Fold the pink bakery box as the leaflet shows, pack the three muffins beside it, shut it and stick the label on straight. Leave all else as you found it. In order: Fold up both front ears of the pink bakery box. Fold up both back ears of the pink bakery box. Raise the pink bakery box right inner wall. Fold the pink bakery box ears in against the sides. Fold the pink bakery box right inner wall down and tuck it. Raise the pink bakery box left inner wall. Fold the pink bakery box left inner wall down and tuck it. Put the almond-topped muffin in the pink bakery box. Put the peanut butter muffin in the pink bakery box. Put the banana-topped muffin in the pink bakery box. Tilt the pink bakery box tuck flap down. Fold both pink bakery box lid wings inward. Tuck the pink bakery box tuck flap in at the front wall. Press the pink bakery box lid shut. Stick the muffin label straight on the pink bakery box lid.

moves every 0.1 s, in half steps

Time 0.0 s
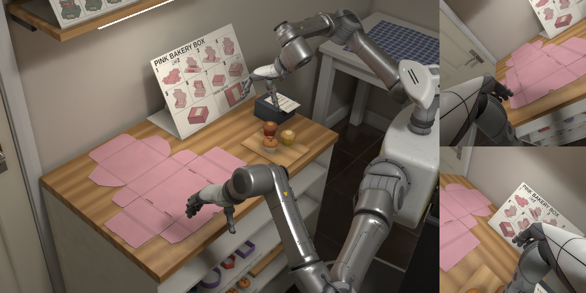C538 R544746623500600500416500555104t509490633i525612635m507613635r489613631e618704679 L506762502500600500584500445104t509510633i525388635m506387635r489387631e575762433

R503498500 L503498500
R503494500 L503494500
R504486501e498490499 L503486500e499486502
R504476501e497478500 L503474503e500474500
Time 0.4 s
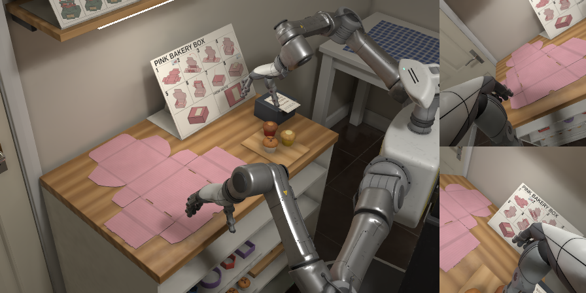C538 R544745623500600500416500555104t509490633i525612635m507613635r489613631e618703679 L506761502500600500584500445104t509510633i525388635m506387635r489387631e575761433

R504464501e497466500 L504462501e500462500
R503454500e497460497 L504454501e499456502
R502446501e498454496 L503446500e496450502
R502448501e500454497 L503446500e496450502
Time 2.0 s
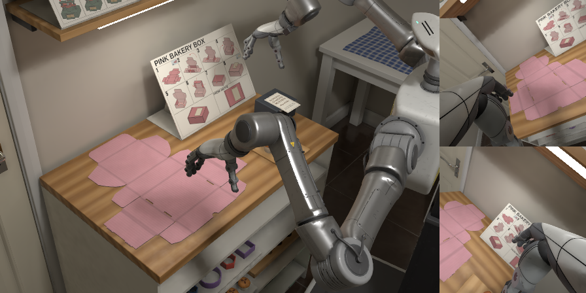C538 R544708623500600500416500555104t509490633i525612635m507613635r489613631e619667678 L506724502500600500584500445104t509510633i525388635m506387635r489387631e574724433

R504458501e498460499 L504458501e500458500
R504464501e496464499 L504464501e500462500
R503476500e494472501 L503474500e503470500
R503488500 L503486500
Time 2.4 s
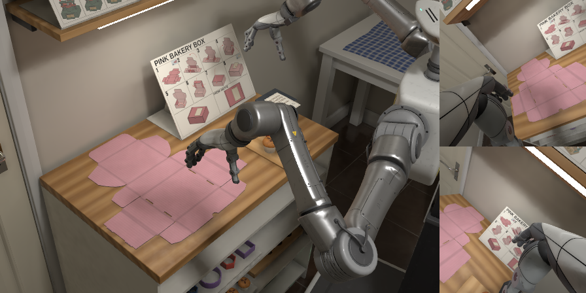C538 R544701623500600500416500555104t509490633i525612635m507613635r489613631e618659679 L506717502500600500584500445104t509510633i525388635m506387635r489387631e575717433

hold
hold
hold
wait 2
B500502500
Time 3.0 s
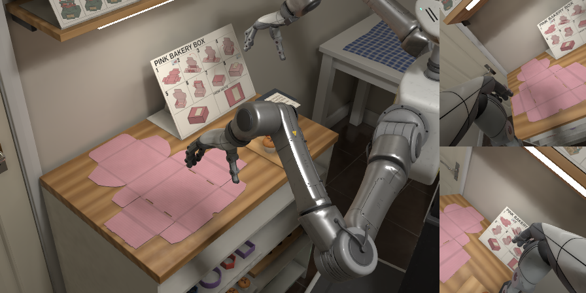C538 R544701623500600500416500555104t509490633i525612635m507613635r489613631e618659679 L506717502500600500584500445104t509510633i525388635m506387635r489387631e575716433

B499507499
B498514497
B497522495
B497528494
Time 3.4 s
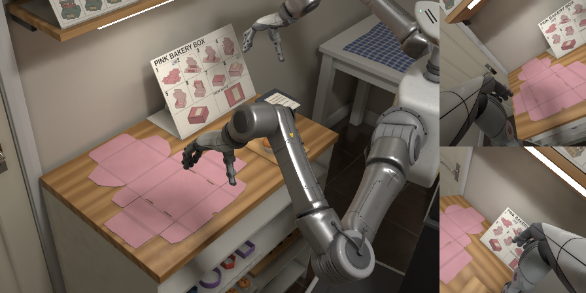C538 R543701621500600500417500555104t509490633i525612635m507613635r489613631e617658674 L504717500500600500583500445104t509510633i525388635m506387635r489387631e571716429

B496534494
B495539493
B495544491
B495549490
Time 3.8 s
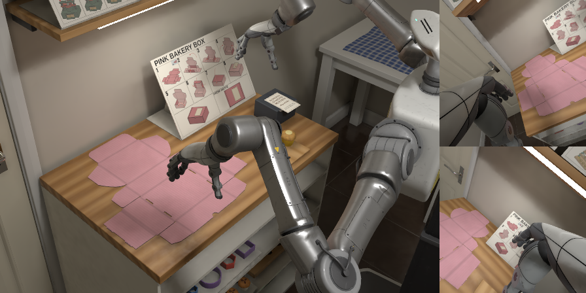C538 R537701609500600500418500557104t509490633i525612635m507613635r489613631e612659660 L496717489500600500582500443104t509510633i525388635m506387635r489387631e561716416

B494553490
B494556489
B494559488
B493562488
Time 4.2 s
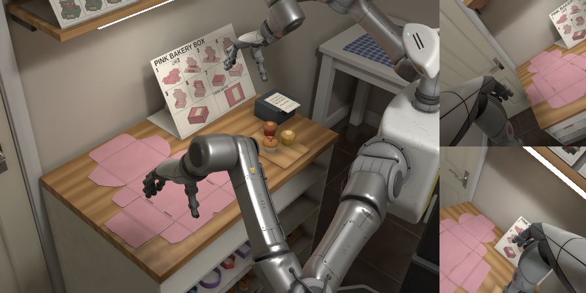C538 R527701590500600500420500560104t509490633i525612635m507613635r489613631e604659640 L481717471500600500580500440104t509510633i525388635m506387635r489387631e545716398

B493562488
B493562488
B493562488
B493562488
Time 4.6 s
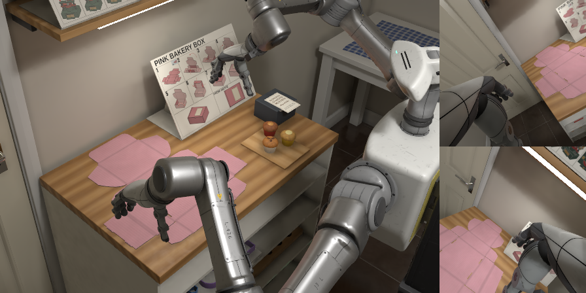C538 R517701573500600500422500563104t509490633i525612635m507613635r489613631e595659618 L467717456500600500578500438104t509510633i525388635m506387635r489387631e527716378

B493559488
B493557489
B494554490
B495550490
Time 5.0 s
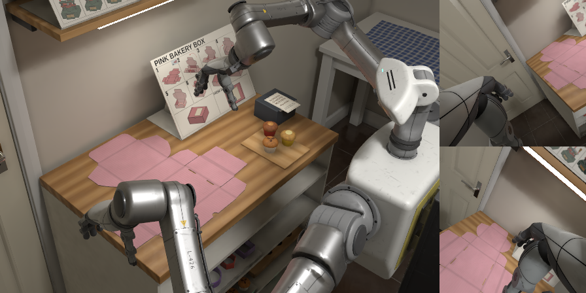C538 R504701553500600500425500566104t509490633i525612635m507613635r489613631e586659598 L451717438500600500576500435104t509510633i525388635m506387635r489387631e509716361

B495545491
B495539492
B496534493
B497528495
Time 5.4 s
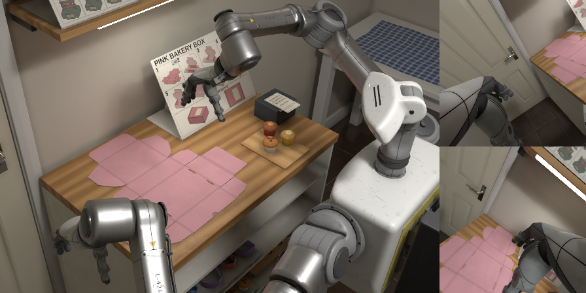C538 R497701543500600500426500567104t509490633i525612635m507613635r489613631e579659585 L440717429500600500574500433104t509510633i525388635m506387635r489387631e496716349

B497522496
B498515497
B499508498
hold
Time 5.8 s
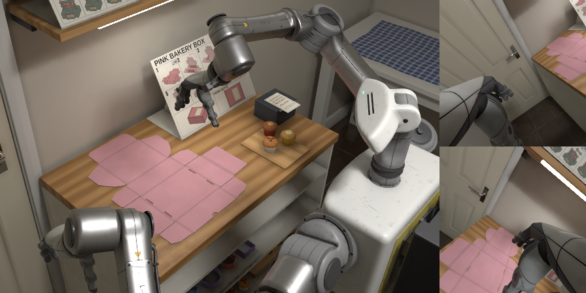C538 R493701537500600500427500568104t509490633i525612635m507613635r489613631e576659579 L435717424500600500573500432104t509510633i525388635m506387635r489387631e491716344

hold
hold
hold
hold
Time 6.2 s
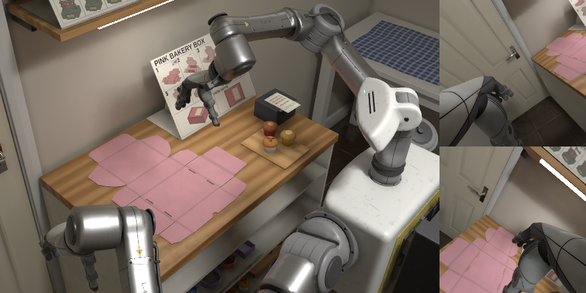C538 R493701537500600500427500568104t509490633i525612635m507613635r489613631e576659579 L436717424500600500573500432104t509510633i525388635m506387635r489387631e491716344

Lm500501500
Li498500500m499513501r500507501
Li495500500m499546486r499535497
Li493500500m499557464r500565471
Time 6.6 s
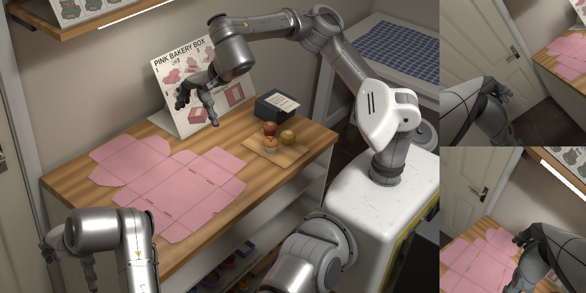C538 R493701537500600500427500568104t509490633i525612635m507613635r489613631e576659579 L435717424500600500573500432097t509510633i523388635m506407634r488399632e491716344

R504498501 Li494500500m501547451r500557448
Lm501521463r503530446
Lm501506484r501506468
Lm501502493
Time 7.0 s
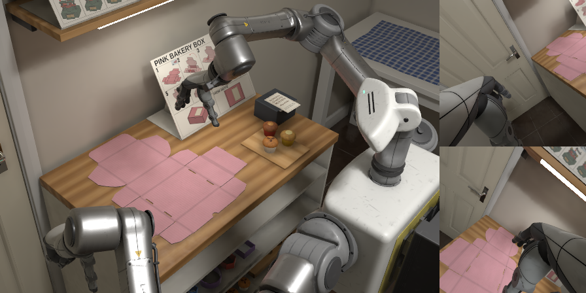C538 R493701537500600500427500568104t509490633i525612635m507613635r489613631e576659579 L435717424500600500573500432073t509510633i517388634m506453585r489456574e491716344

Lm500500495
hold
Ri498500500m499490500r500496501
Ri495500500m498463491r499475498
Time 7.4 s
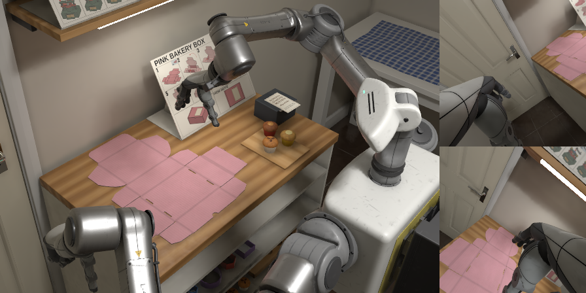C538 R493701537500600500427500568104t509490633i524612635m506610635r489612632e576659579 L435717424500600500573500432073t509510633i517388634m506453580r489457572e491716344

Ri493500500m499441467r499439478
Ri494500499m501450450r500437450
Rm501474460r502462445
Rr502490463
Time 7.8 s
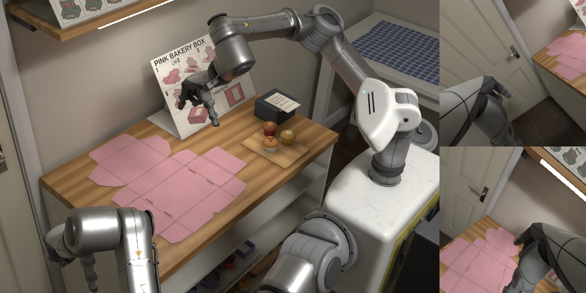C538 R493701537500600500427500568073t509490633i517609635m506549589r489543586e576659579 L435717424500600500573500432073t509510633i517388634m506453580r489457572e491716344

Rm501498493r501501488
Rm501499495r500500496
Rr500500498
R504500498497500500500m500500498
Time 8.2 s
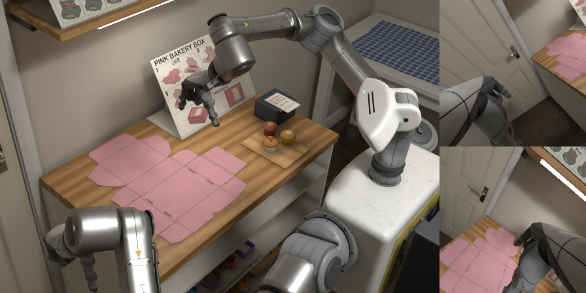C538 R493701537500600500427500568071t509490633i517608636m507547581r489544572e576659579 L435717424500600500573500432073t509510633i517388634m506453580r489457572e491716344

R503504493492500501500
R505510484483500502500
R507514472472502503500e503522513
R507518462460504501500e505532519
